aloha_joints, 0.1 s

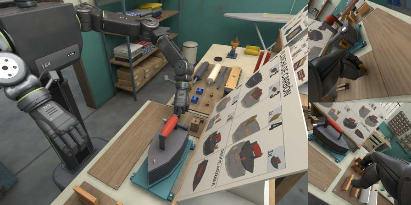R joints 121 70 -123 133 -121 65 -109, 456 -245 206, 0 0 -100, 100 0 0, 39, tips 13 13 104, 18 65 106, 4 65 106, -11 65 102, -23 67 92. L joints 77 38 -102 70 120 -43 -59, 582 156 24, 0 0 -100, -30 96 0, 1, tips 13 -32 104, 20 -47 105, 5 -46 106, -8 -34 52, -17 -33 47. Torso joints 725. Base. Camera 773 -391 533, -39 69 -61, 88 47 -4
[1.340, 0.661, -1.774, 1.216, 2.102, -0.747, -1.037, 0.02, 0.013, -0.032, 0.104, 0.020, -0.047, 0.105, 0.005, -0.046, 0.106, -0.008, -0.034, 0.052, -0.017, -0.033, 0.047, 2.108, 1.225, -2.146, 2.330, -2.105, 1.133, -1.902, 0.49, 0.013, 0.013, 0.104, 0.018, 0.065, 0.106, 0.004, 0.065, 0.106, -0.011, 0.065, 0.102, -0.023, 0.067, 0.092, 0.725, 0.000, 0.000, 0.000]

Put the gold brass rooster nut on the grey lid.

[1.373, 0.685, -1.778, 1.263, 2.088, -0.744, -0.985, 0.00, 0.014, -0.047, 0.099, 0.018, -0.041, 0.103, 0.004, -0.038, 0.102, -0.008, -0.034, 0.051, -0.017, -0.034, 0.046, 2.108, 1.226, -2.147, 2.331, -2.105, 1.134, -1.901, 0.49, 0.013, 0.013, 0.104, 0.018, 0.065, 0.106, 0.004, 0.065, 0.105, -0.011, 0.065, 0.102, -0.023, 0.067, 0.092, 0.725, 0.000, 0.000, 0.000]
